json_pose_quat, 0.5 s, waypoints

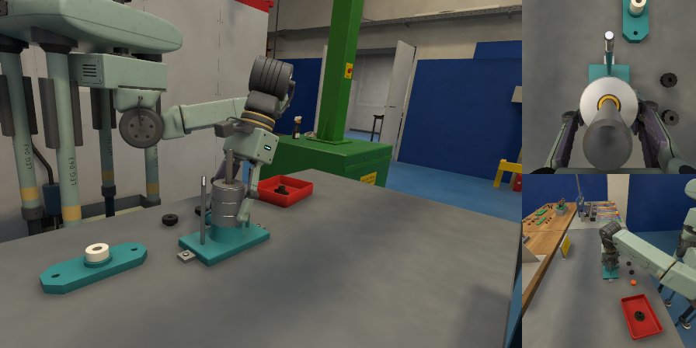R 627 -143 71, -8 -33 -94, -97 25 0, 57. Base. Camera 899 -559 273, -44 86 -27, 88 47 7
{"arm": {"position": [0.627, -0.143, 0.071], "rotation": [0.137, 0.603, -0.779, 0.107], "gripper": 0.057}, "base": [0.000, 0.000, 0.000]}

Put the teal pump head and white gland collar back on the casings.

{"arm": {"position": [0.627, -0.143, 0.070], "rotation": [0.136, 0.605, -0.777, 0.108], "gripper": 0.072}}
